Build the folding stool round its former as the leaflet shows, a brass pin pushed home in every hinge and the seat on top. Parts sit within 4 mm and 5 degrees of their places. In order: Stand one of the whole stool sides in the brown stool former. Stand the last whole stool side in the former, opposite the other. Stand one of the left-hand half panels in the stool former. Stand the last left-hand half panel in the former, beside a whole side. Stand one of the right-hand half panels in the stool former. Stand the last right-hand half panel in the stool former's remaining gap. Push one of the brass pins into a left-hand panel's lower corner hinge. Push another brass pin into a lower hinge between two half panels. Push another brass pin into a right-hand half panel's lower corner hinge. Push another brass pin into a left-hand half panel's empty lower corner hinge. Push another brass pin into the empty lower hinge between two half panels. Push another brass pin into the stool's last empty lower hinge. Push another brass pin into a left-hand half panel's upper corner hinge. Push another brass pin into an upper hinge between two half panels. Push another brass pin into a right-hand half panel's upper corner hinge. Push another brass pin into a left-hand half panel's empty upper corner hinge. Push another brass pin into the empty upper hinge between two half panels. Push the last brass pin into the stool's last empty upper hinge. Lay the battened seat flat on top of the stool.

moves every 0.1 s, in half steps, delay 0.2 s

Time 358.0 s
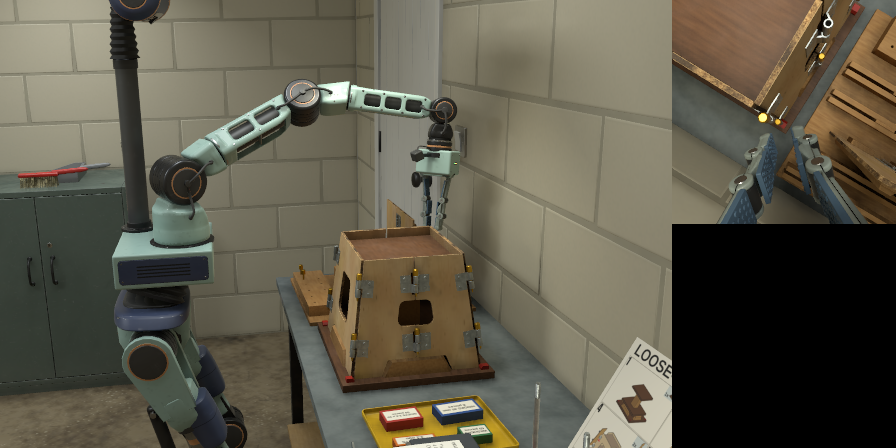C515 R557623713493599486414501552020e475543718

R390538564491480505500
R383540564490482507505
R388540568492480507500
R395542571493478506503
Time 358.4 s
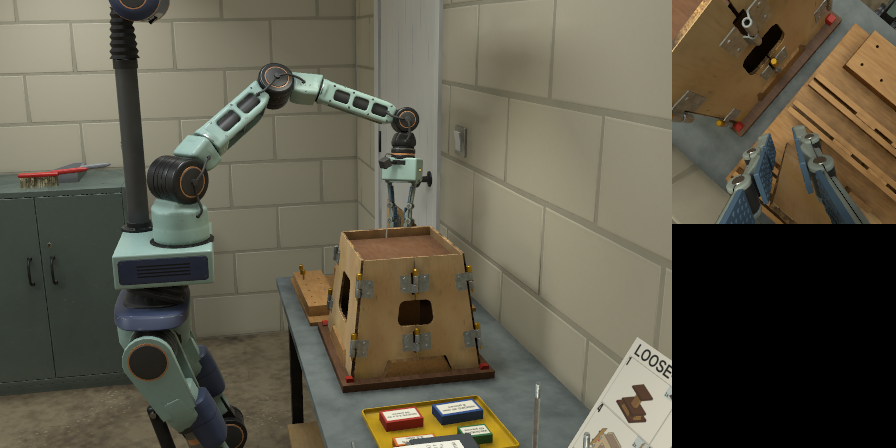C515 R534632728494598479407502538026e456534732

R400544580494476504500
R403546583492474503500
R405546580492474503500
R401548578495474502500e431514541
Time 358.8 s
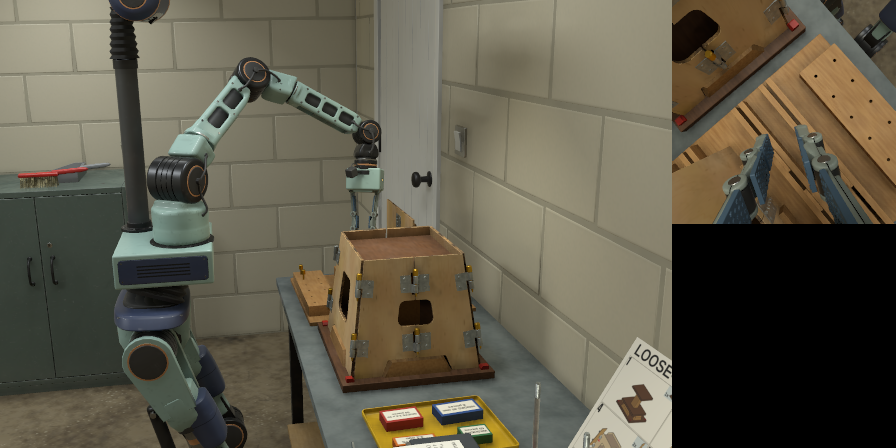C515 R514640743495596474403502523029e444532739

R400546575495474502500
R398546575495474502503
R398546575497472501503
R404548571497474501500
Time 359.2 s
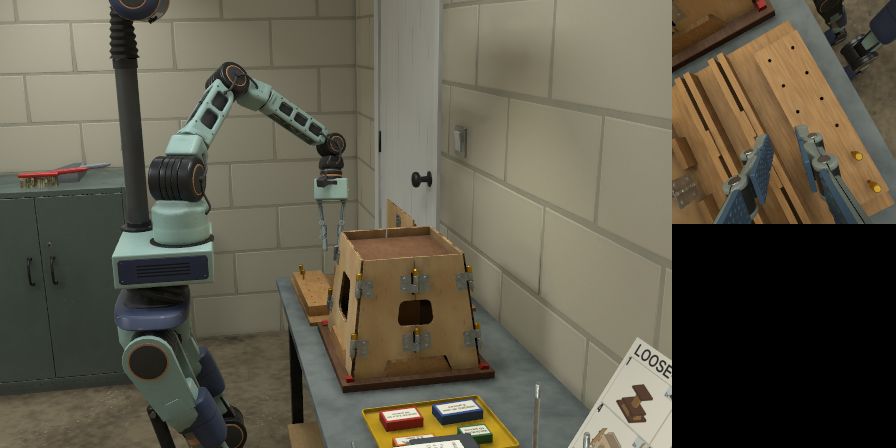C515 R493650760500595468400501502029e428535748

R427552555497480501500
R456552535497488501500
R482532516
R493510506
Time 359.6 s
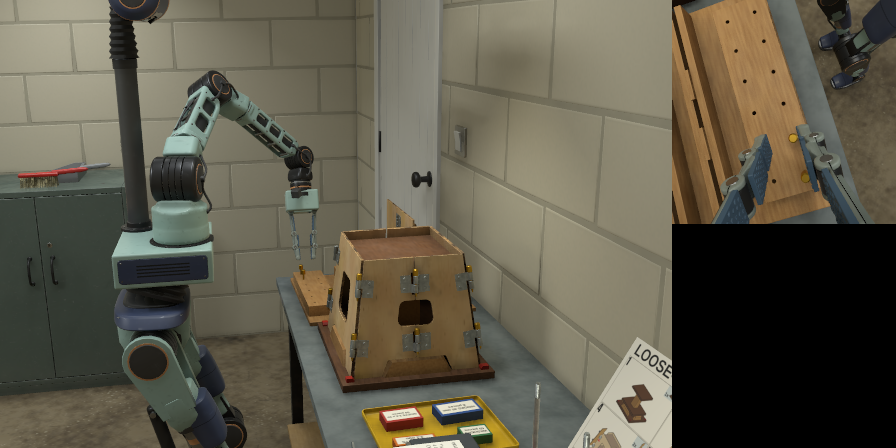C515 R474662774506594466401500484032e415543755

R500500500
hold
hold
hold
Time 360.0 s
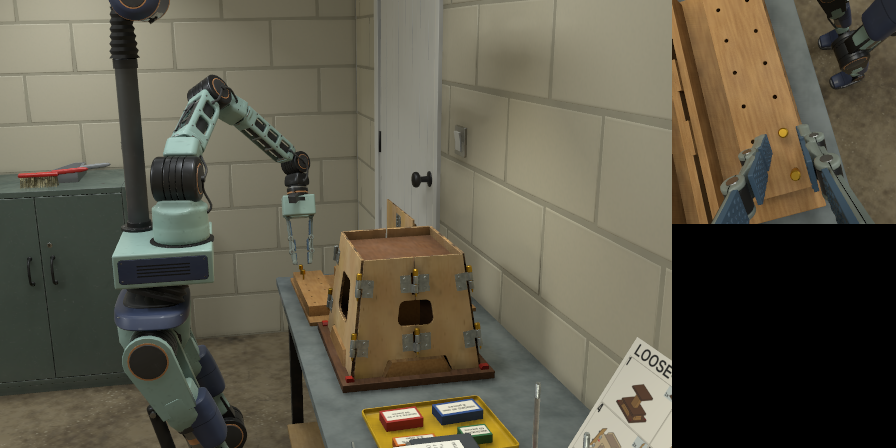C515 R473664775506594466401500484032e415543755

R501514498
R501530498
R500536500501498498500
R500530500501498498469
R500518500
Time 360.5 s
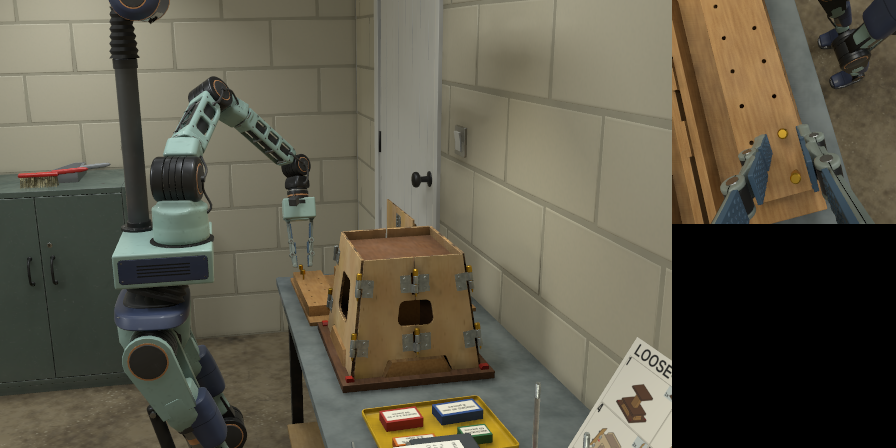C515 R473667775505594466401500484032e416545756

hold
R500500500
hold
hold
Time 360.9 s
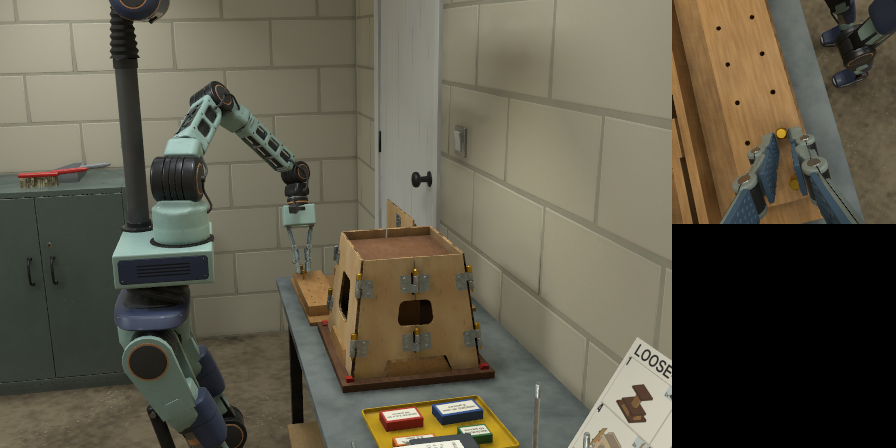C515 R473671775506594466401501483012e416548757

R500496500
R500470500
R502442496
R508428482501500503500
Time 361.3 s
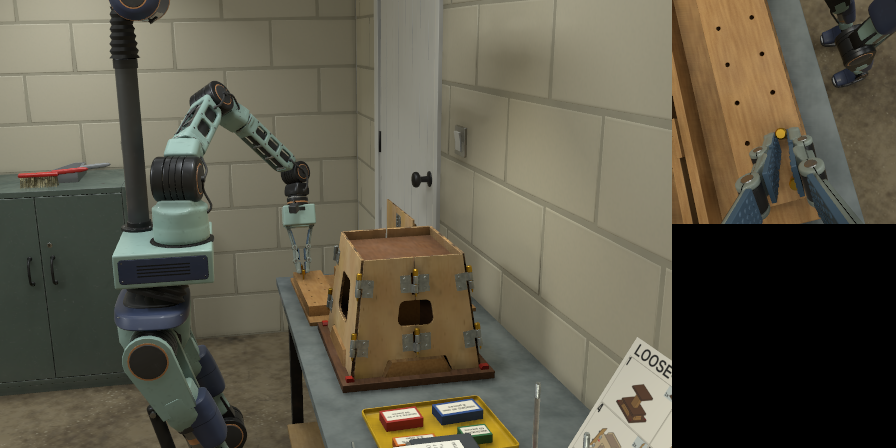C515 R473671775506594467401501483011e416547757

R518428464499500506500
R538434440499502508500
R557440418501502507500
R568444412501500507500
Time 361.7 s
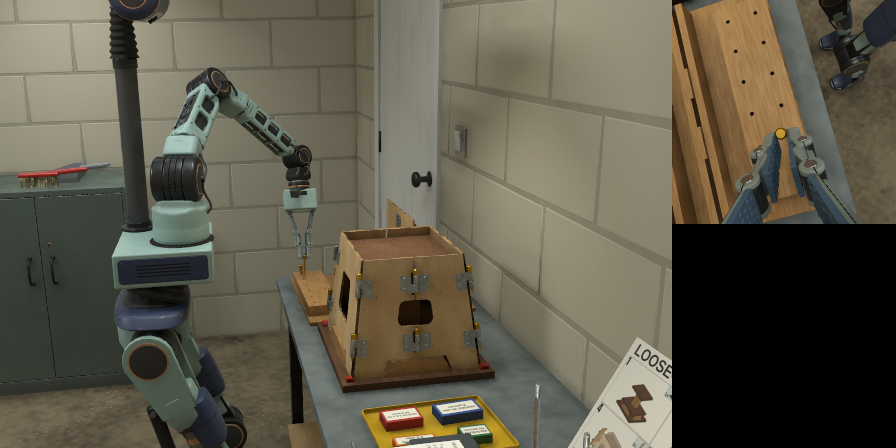C515 R476655769504594467401498483011e417534749

R573444417503500503500
R574442419
R574442419502500501500
R574442419504500500500
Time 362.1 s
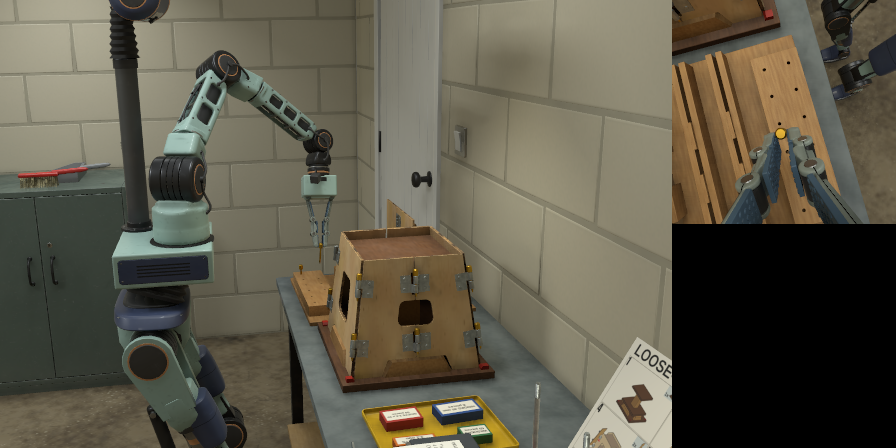C515 R489644753500595469401495484011e425526742

R573444417e532474459
R569444415503500499500e529478460
R569444415505500498500e531480457
R569446415505502498500e531480455
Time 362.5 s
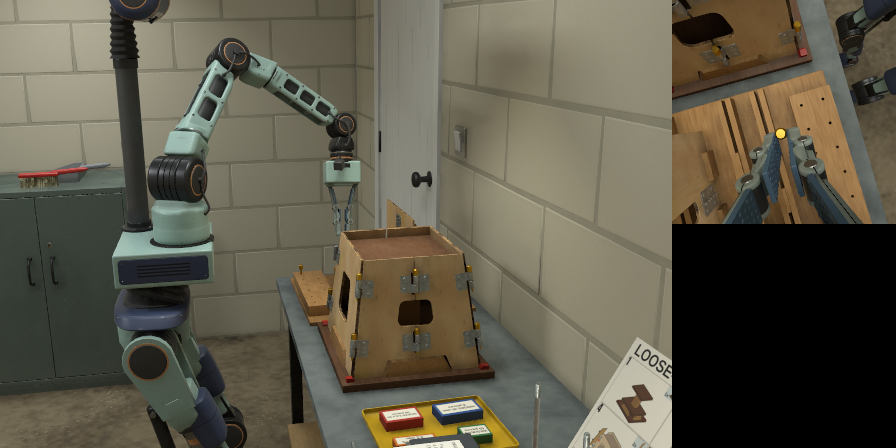C515 R507630733500596472401495484011e434518730

R569442415504500495500
R568442417504500495500
R564446417504500495500
R550468428503500497500
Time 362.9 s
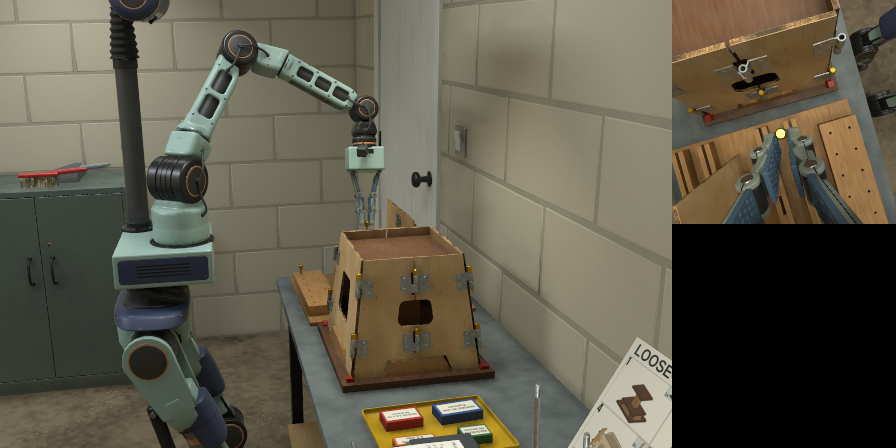C515 R520619716502597476401498484011e439515722

R536490446503500497500
R518500471
hold
hold
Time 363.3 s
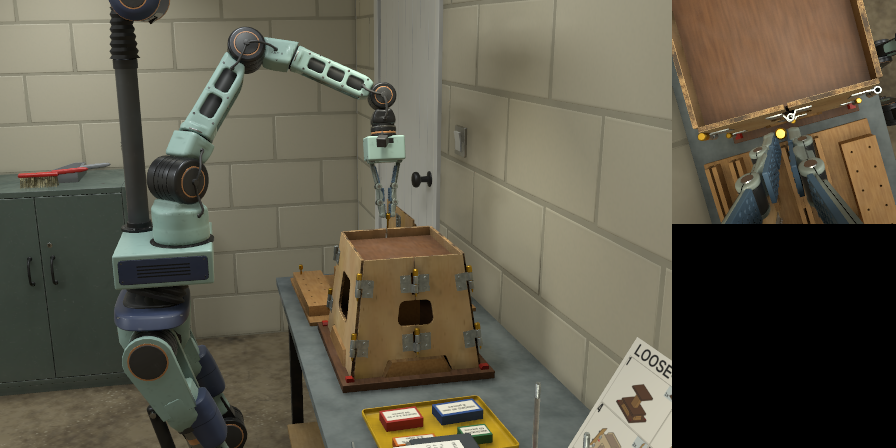C515 R531612701503598479401500484011e446513714

hold
R492504494499500497500
R483506490497498497500
R481506489497498497500
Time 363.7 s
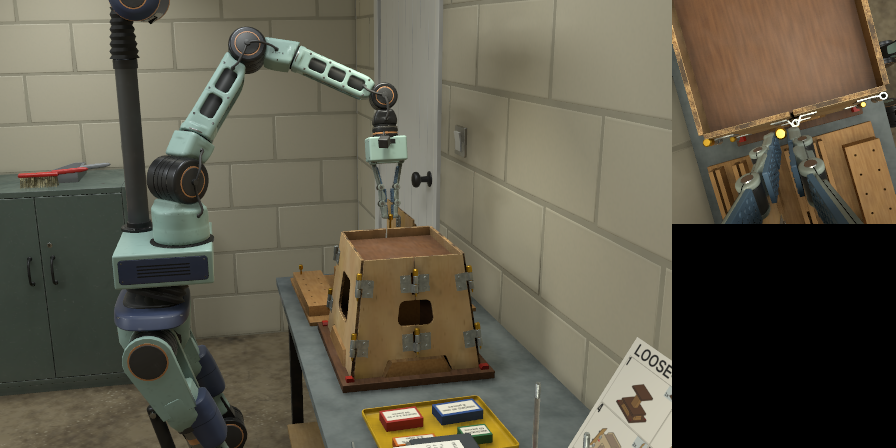C515 R532612699504598479401501484011e445513714

R485504493
R495506498
R498508499
R500510500
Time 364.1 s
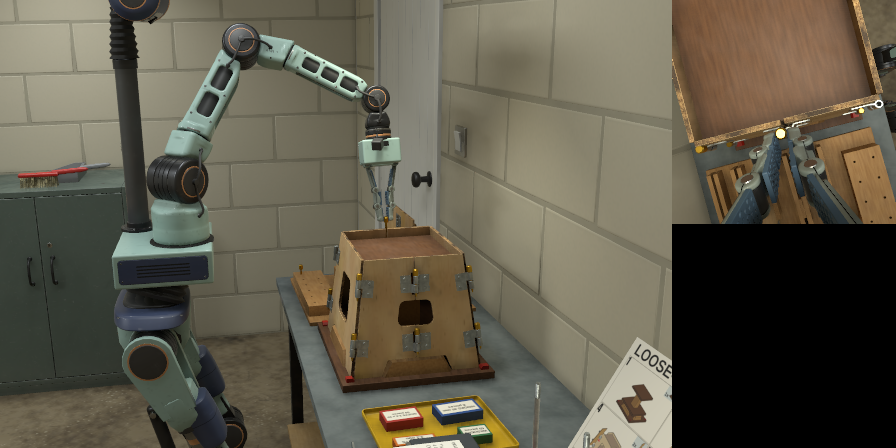C515 R528613698507597478401503483011e442511713

R499510502
hold
R500502500
hold
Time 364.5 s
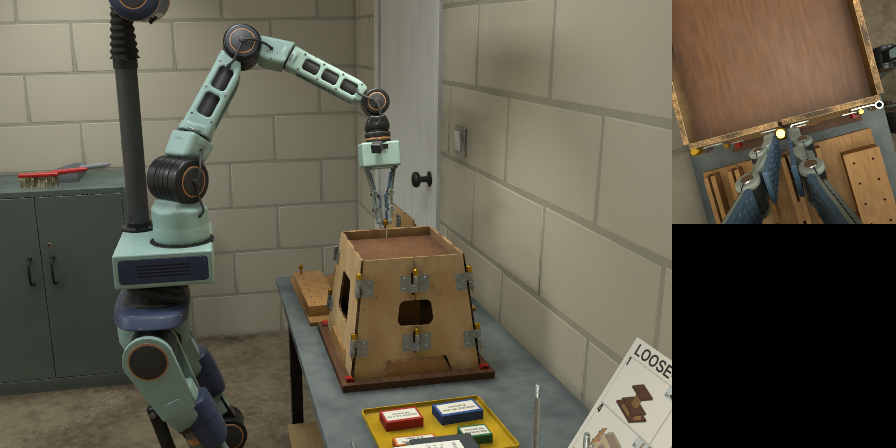C515 R528615698506597478401502483011e443511714

hold
R501506503
R503514503
R503516503
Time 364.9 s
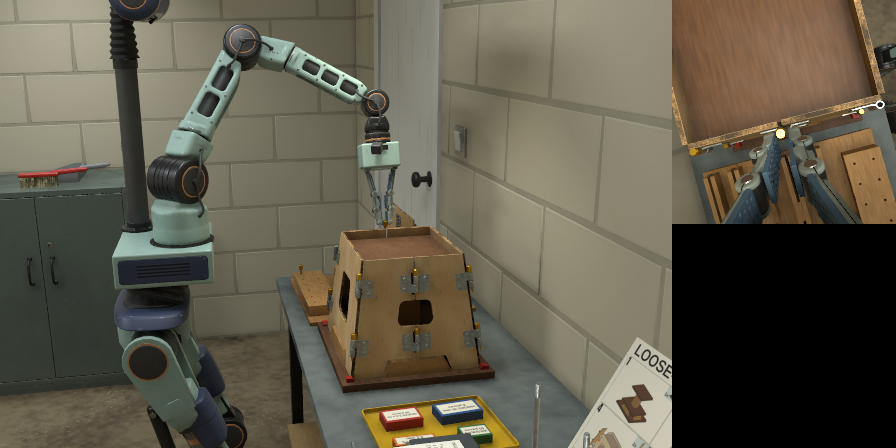C515 R528615698506597478401502483011e443511714

R501514503
R499514502
R499514502
R500508500
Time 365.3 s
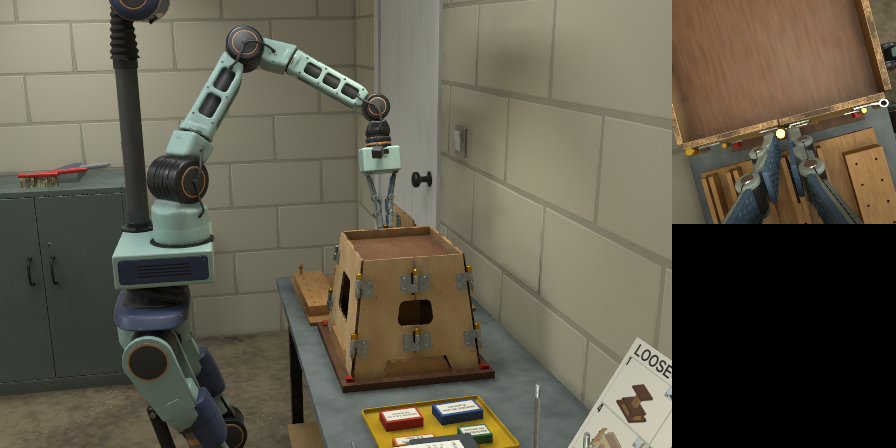C515 R529618698506597478401502483011e444513715

hold
hold
hold
R499510502
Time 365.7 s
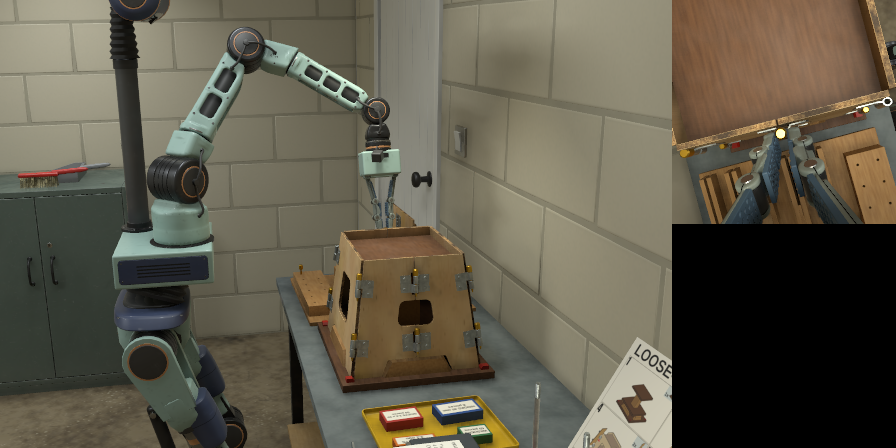C515 R529620698506597478401502483011e445513715

R498520504
R499524502
R501520503
R501516503
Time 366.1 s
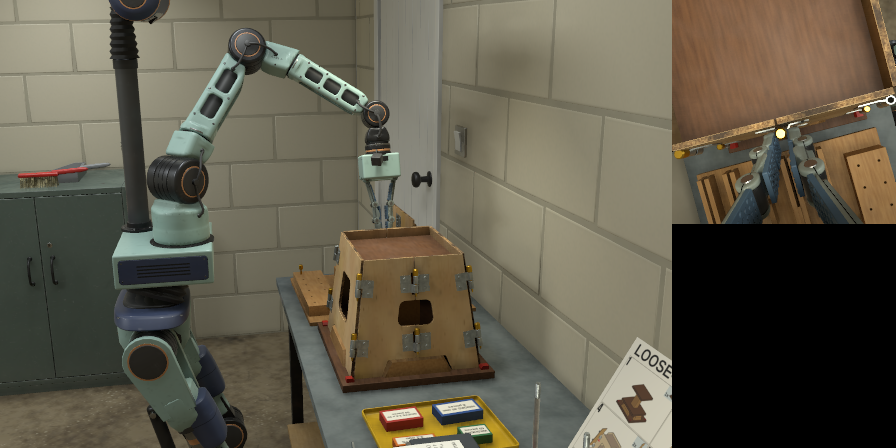C515 R528623699506597478401502483011e445514716

R499512502501500498510
R499506502501500498509
hold
hold
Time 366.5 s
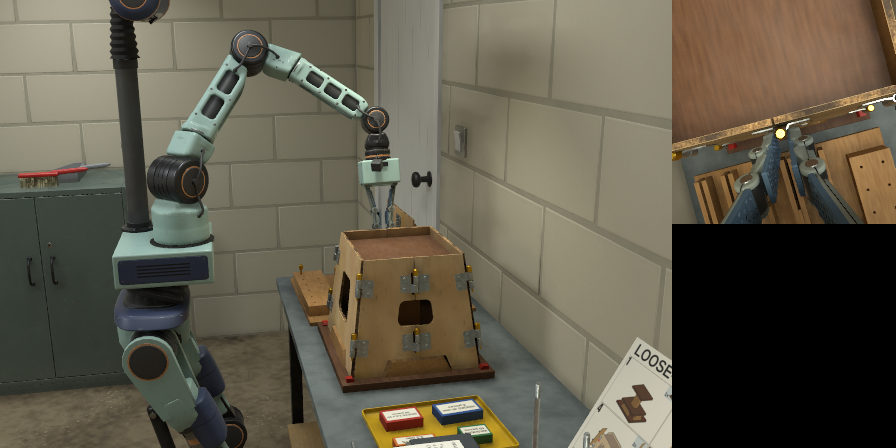C515 R528626699507597478401503483020e446515717

R499496502
R495478511
R491466525497498501500
R474482552497492501500
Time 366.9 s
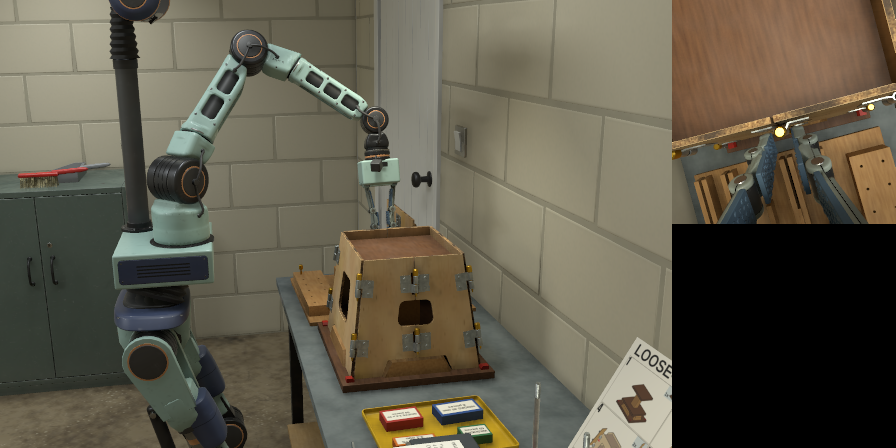C515 R528624700507597478401503483020e445514717

R457510575497486501500
R442530590495480502500
R436540592495478502503
R433544595495478502500e456512544
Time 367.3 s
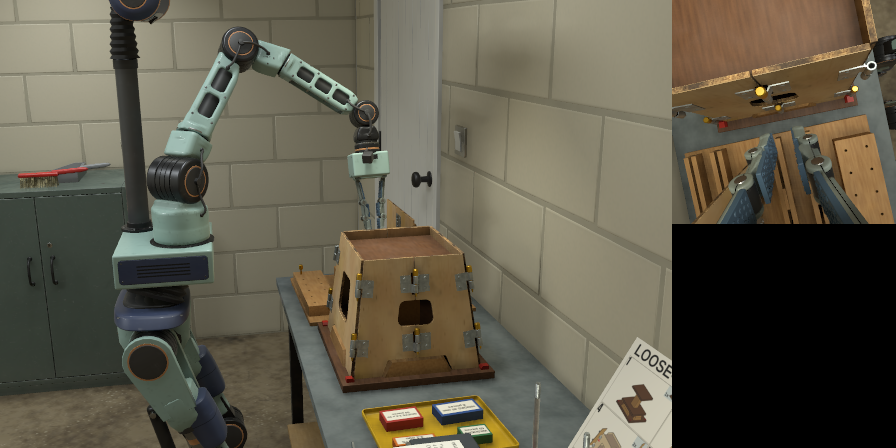C515 R521623712508597477403502476020e440513719

R433544595496478500504
R432544597496478500500
R436542594496478500503
R435542596496478498500
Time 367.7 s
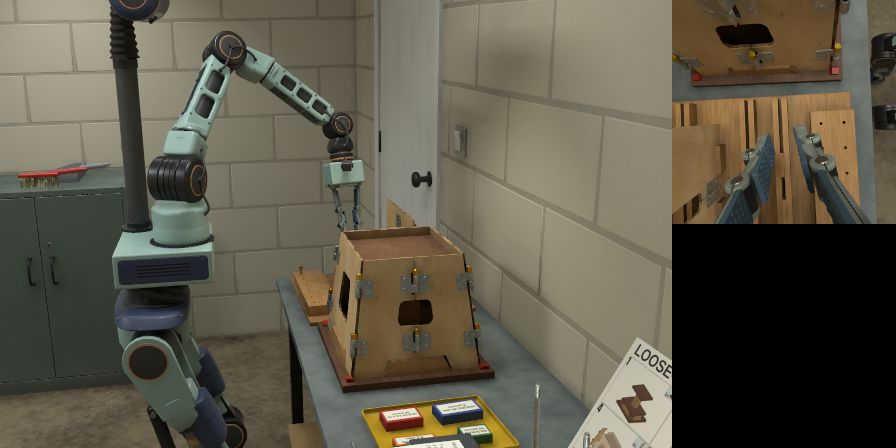C515 R505634736512596474409500458025e428516730

R433544595496478498500
R433546590498478499500
R435548591498478499500
R434548593498478499500
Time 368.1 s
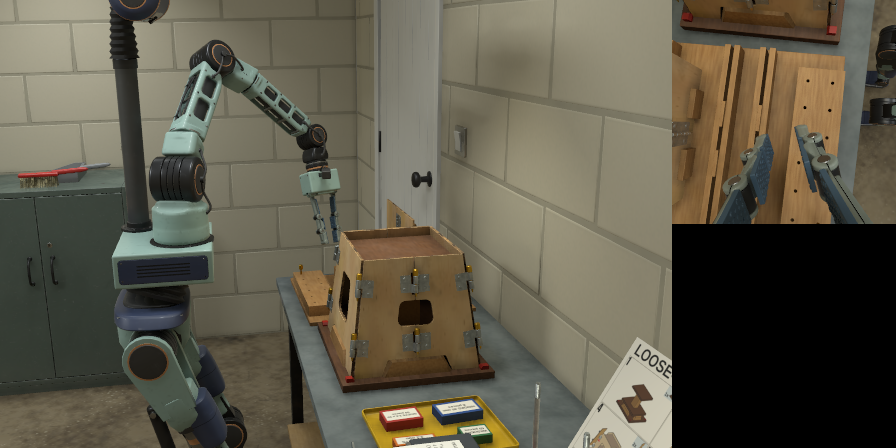C515 R492643754517595473417499445028e421520737

R432546592499476497503
R433546590499476497500
R436548587499478497500
R454552563501484498500
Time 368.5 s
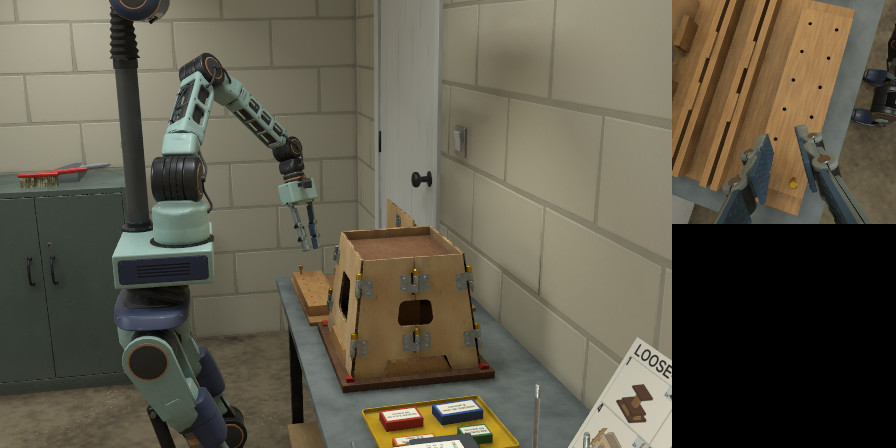C515 R475654776524594475429499429031e410531748

R473550536503490499500
R489530515
hold
R500500500
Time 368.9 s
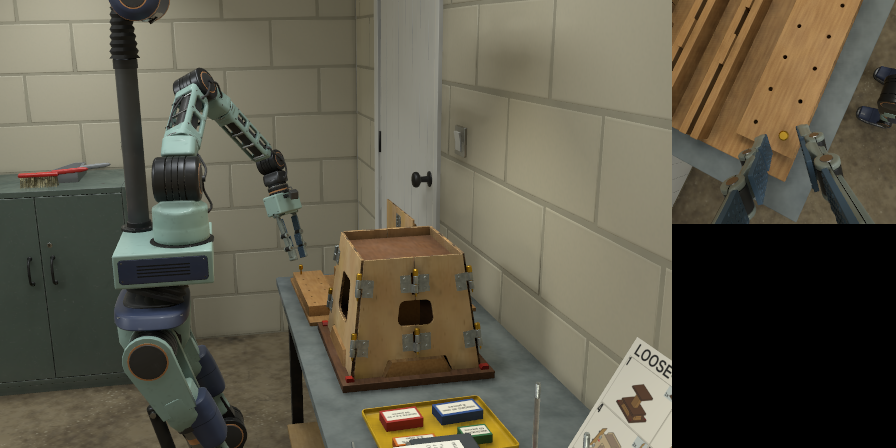C515 R468664786527594477435500424031e406538753

hold
R500502500
R503514499
R503526499
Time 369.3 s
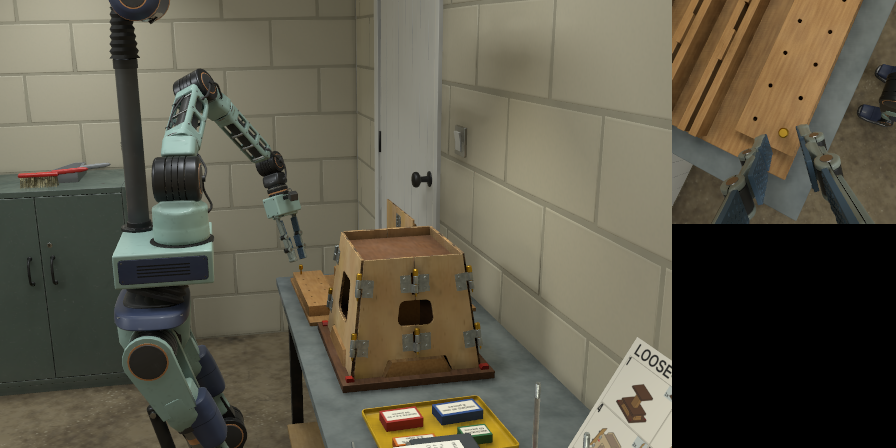C515 R468664786527594478435500424031e406539753

R500532500
R500530500500500500469
R500520500
hold
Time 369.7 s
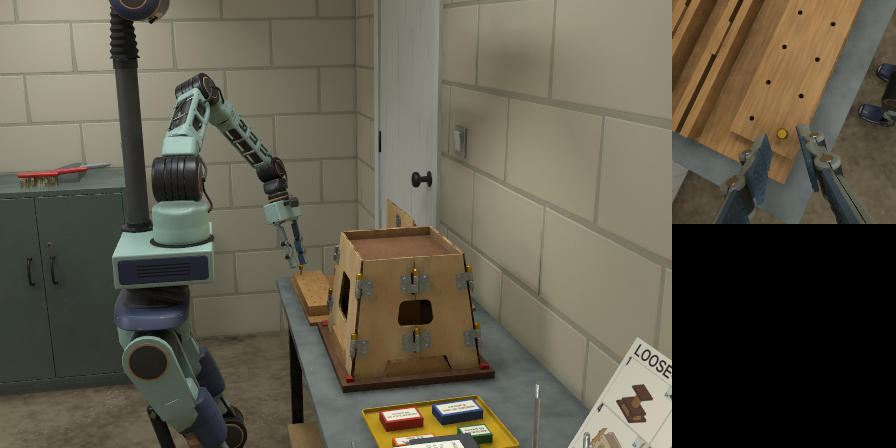C515 R468670786527594477435500424031e407542755

hold
hold
hold
R501494498
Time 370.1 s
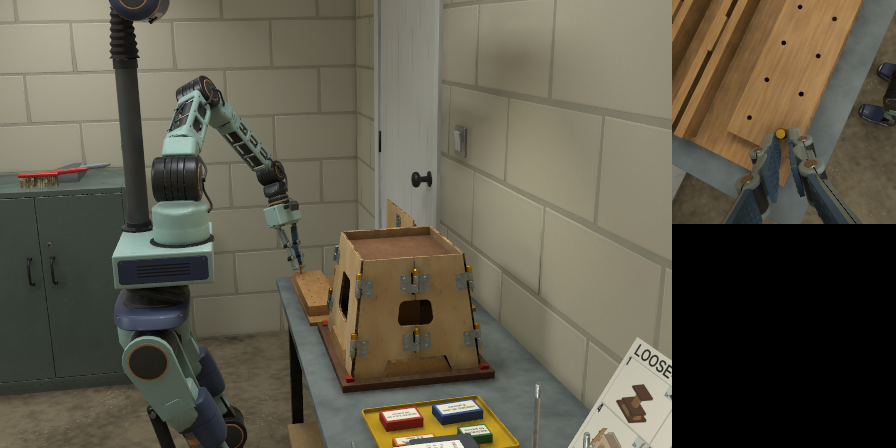C515 R468671786527594477435500424011e407544756

R501468498
R500442496
R503424479499500502500
R506422457498500505500
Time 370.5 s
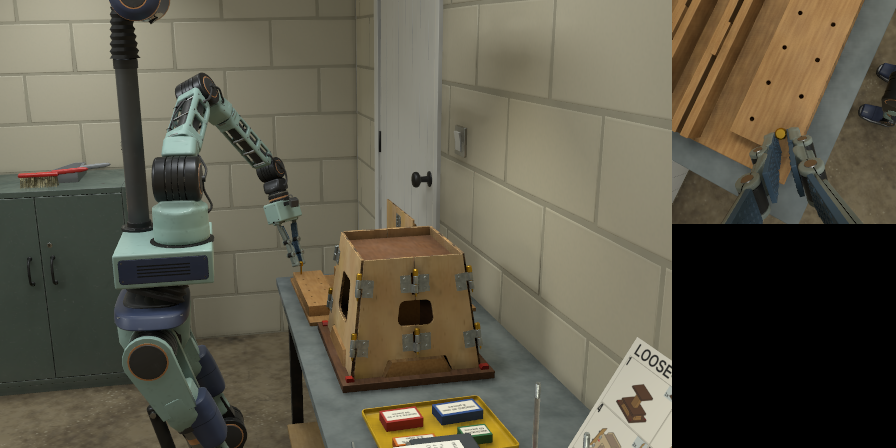C515 R469665785527594478435500424011e406539753

R515428428497500507500
R524436403497500507500
R533442394497500507500
R542444394495500506500
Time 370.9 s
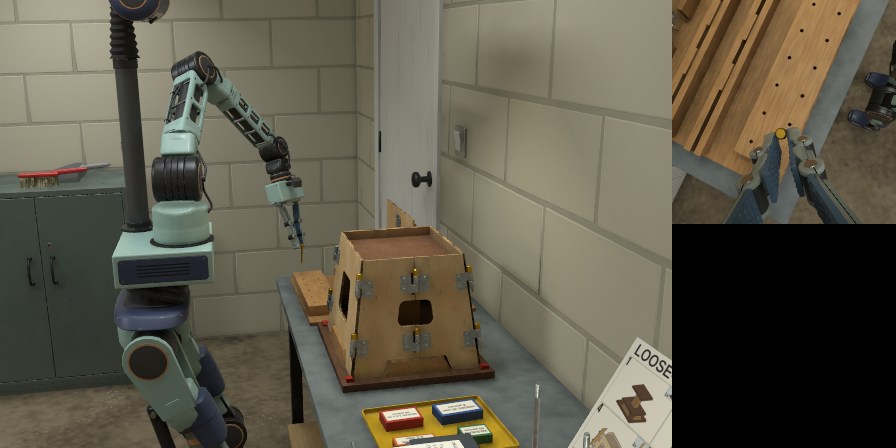C515 R472649771523595477436497424011e409523741

R545444395498500505500
R543444394498500505500
R542446394499500506500
R541448395499498506500
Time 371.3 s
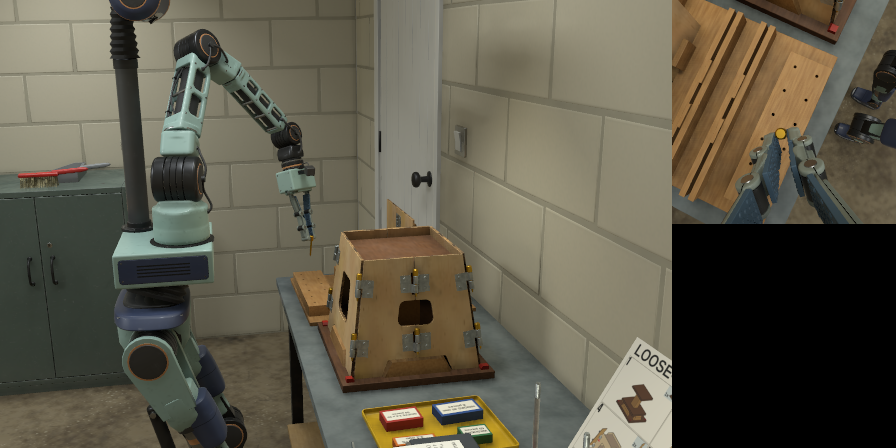C515 R480638751519595477436494423011e413513730

R543450394499500506500
R546454393500500509500
R546456393502500510500
R540452393504498506500
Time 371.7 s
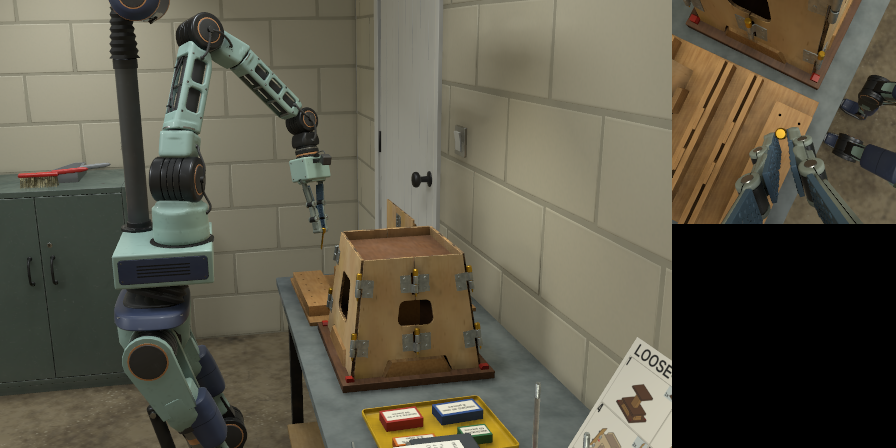C515 R490625725514597478437491423011e420502710

R530446395508494501500
R521446400512494497500
R516464415512494497500
R514486440508496497500
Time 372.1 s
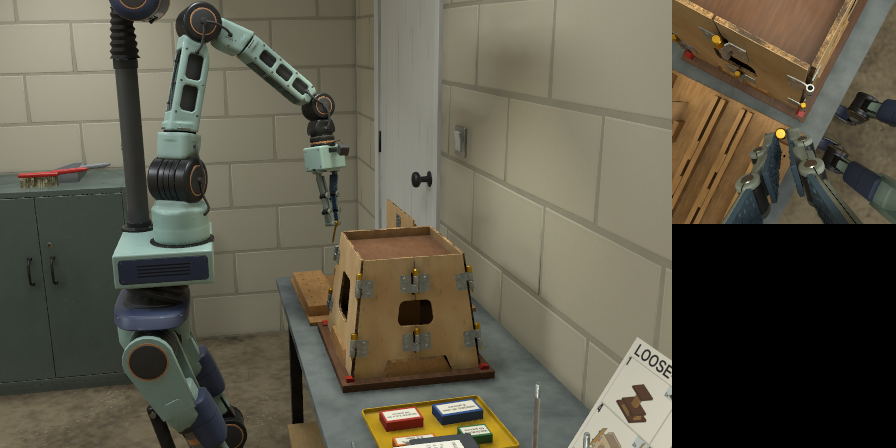C515 R497616704512598484440494421011e421498696

R511498472503498497500
R504500491
hold
hold
